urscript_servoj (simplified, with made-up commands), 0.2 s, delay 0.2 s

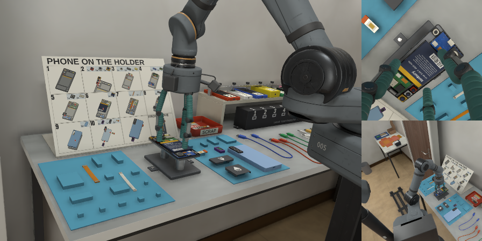R joints 6 56 31 114 -11 41 -89, 371 -320 85, 0 0 -100, -26 97 0, 74. Torso joints 746. Base. Camera 647 439 390, -34 -89 -30, -94 32 10
servoj([0.1115, 0.9849, 0.5326, 1.9930, -0.1839, 0.7131, -1.5449])
rq_move(108)
set_torso([0.746])
set_base([0.000, 0.000, 0.0000])

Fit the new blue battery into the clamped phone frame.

servoj([0.1122, 0.9832, 0.5195, 1.9937, -0.1878, 0.7245, -1.5462])
rq_move(96)
set_base([0.000, 0.000, -0.0004])
